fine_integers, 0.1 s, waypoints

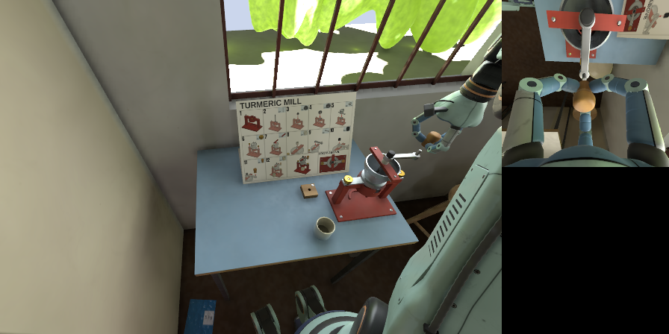R 278 -409 264, 3 8 -100, 77 -64 -3, 16, tips 0 -18 131, 13 7 132, -13 8 132. Base. Camera 49 183 676, 60 -22 -77, -35 -94 0
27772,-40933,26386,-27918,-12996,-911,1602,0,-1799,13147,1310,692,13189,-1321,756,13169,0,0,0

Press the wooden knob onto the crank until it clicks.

27790,-40956,26198,-27954,-13030,-887,170,0,-935,12649,-7,70,12277,-156,55,12371,-15,-11,1
